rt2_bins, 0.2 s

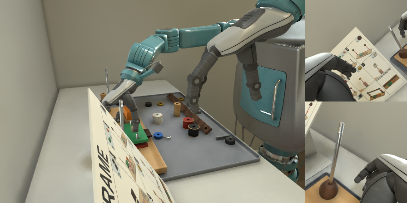R 644 72 95, -7 39 -92, 98 20 1, 39, tips 15 10 124, 15 83 126, 6 44 74. L 503 306 257, 0 0 -100, -100 0 0, 96, tips 15 12 123, 21 -106 124, 4 -106 125. Base. Camera 709 595 384, -26 -89 -37, -96 28 -1

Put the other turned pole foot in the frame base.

0 113 99 146 129 130 131 154 128 128 128 128 128 128 128 128 128 128 128 128 128 128 128 0 128 128 128 128 128 128 128 128 128 128 128 128
